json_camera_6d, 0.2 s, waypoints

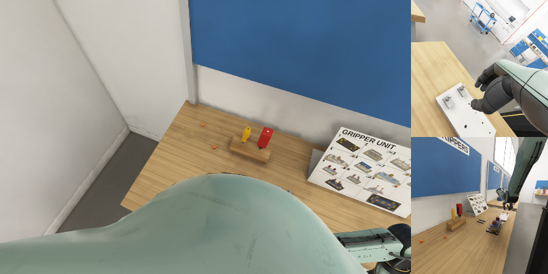R 549 499 667, 0 51 86, -2 86 -51, 34, tips 20 29 149, 31 82 150, 8 83 150, -13 48 80. Base. Camera 942, 0 -51 -86
{"arm": {"position": [0.549, 0.499, 0.667], "rotation": [1.000, 0.018, -0.012, -0.022, 0.862, -0.507], "gripper": 0.034, "thumb": [0.020, 0.029, 0.149], "index": [0.031, 0.082, 0.150], "middle": [0.008, 0.083, 0.150], "ring": [-0.013, 0.048, 0.080]}, "base": [0.000, 0.000, 0.000]}

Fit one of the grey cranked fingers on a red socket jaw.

{"arm": {"position": [0.566, 0.511, 0.666], "rotation": [0.973, 0.199, -0.118, -0.231, 0.839, -0.492], "gripper": 0.034, "thumb": [0.019, 0.029, 0.149], "index": [0.031, 0.082, 0.150], "middle": [0.008, 0.083, 0.150], "ring": [-0.014, 0.048, 0.080]}, "base": [0.000, 0.000, 0.000]}
